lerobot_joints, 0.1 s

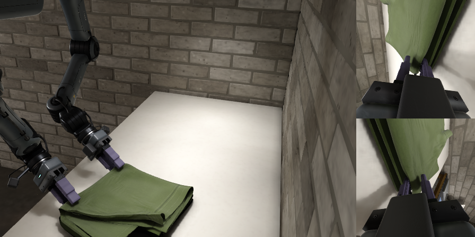R joints 54 3 -147 91 -6 -91 63, 319 -68 59, 81 -5 -58, 59 0 81, 27. L joints -10 26 -68 91 56 -24 -63, 320 128 60, 81 0 -58, -58 0 -81, 27. Torso joints 787. Base. Camera 903 -561 658, -42 80 -43, 88 48 3
{"right_j1.pos": 54.3, "right_j2.pos": 3.2, "right_j3.pos": -146.7, "right_j4.pos": 91.1, "right_j5.pos": -5.9, "right_j6.pos": -90.8, "right_j7.pos": 62.5, "right_grip.pos": 28, "left_j1.pos": -10.3, "left_j2.pos": 26.0, "left_j3.pos": -67.6, "left_j4.pos": 91.5, "left_j5.pos": 56.2, "left_j6.pos": -23.5, "left_j7.pos": -62.8, "left_grip.pos": 29, "t1.pos": 787.0, "forward.pos": 0.0, "left.pos": 0.0, "turn_left.pos": 0.0}

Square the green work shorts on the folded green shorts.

{"right_j1.pos": 53.7, "right_j2.pos": 3.0, "right_j3.pos": -147.0, "right_j4.pos": 93.0, "right_j5.pos": -5.7, "right_j6.pos": -93.4, "right_j7.pos": 62.7, "right_grip.pos": 33, "left_j1.pos": -12.0, "left_j2.pos": 26.5, "left_j3.pos": -68.4, "left_j4.pos": 93.2, "left_j5.pos": 58.2, "left_j6.pos": -22.8, "left_j7.pos": -64.1, "left_grip.pos": 33, "t1.pos": 787.0, "forward.pos": 0.0, "left.pos": 0.0, "turn_left.pos": 0.0}
